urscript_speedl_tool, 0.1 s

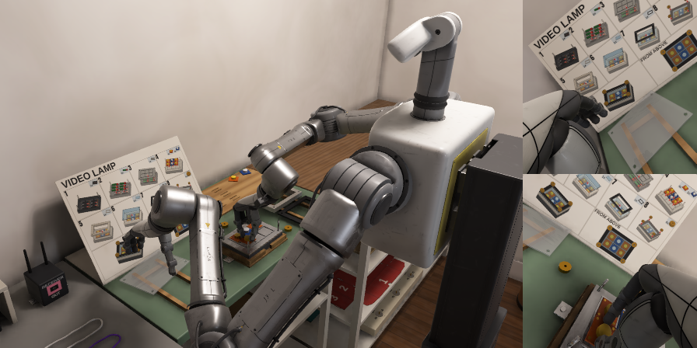R -36 766 1129, 1 100 -8, -78 6 63, 8, tips 16 33 134, 17 66 136, 7 48 68, -11 47 60. L -256 708 935, 0 100 0, 77 0 -63, 104, tips 8 20 127, 25 -123 129, 7 -122 130, -12 -123 125. Base. Camera 830, 0 45 89, 100 -1 0

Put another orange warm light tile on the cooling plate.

speedl(in_tool([-0.004, 0.004, 0.018, 0.05, 0.12, 0.00]), a=5) # right
rq_move(255) # right
set_thumb([0.000, 0.000, 0.000]) # right
set_index([0.000, 0.000, 0.000]) # right
set_middle([0.000, 0.000, 0.000]) # right
set_ring([0.000, 0.000, 0.000]) # right
speedl(in_tool([0.003, 0.000, -0.001, 0.00, 0.00, 0.00]), a=5) # left
rq_move(0) # left
set_thumb([0.000, 0.000, 0.000]) # left
set_index([0.000, 0.000, 0.000]) # left
set_middle([0.000, 0.000, 0.000]) # left
set_ring([0.000, 0.000, 0.000]) # left
set_base([0.000, 0.000, 0.00])
